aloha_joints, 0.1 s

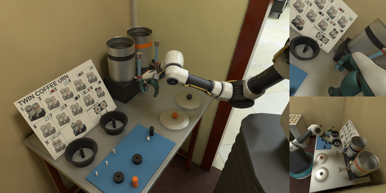R joints 7 27 108 8 -83 34, 463 -402 194, 0 0 -100, 88 -48 0, 48, tips 15 15 125, 24 77 126, 6 80 125, -10 40 66, -21 39 59. Torso joints 449. Base. Camera 390 397 833, 9 -76 -64, -99 -12 1
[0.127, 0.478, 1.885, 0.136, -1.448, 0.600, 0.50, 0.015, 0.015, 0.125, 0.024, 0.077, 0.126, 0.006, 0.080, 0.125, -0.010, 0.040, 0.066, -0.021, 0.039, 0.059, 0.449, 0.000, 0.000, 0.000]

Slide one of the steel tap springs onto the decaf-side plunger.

[0.084, 0.443, 1.912, 0.189, -1.377, 0.449, 0.32, 0.015, 0.024, 0.125, 0.024, 0.069, 0.125, 0.006, 0.068, 0.125, -0.010, 0.040, 0.066, -0.021, 0.039, 0.059, 0.450, 0.000, 0.000, 0.000]
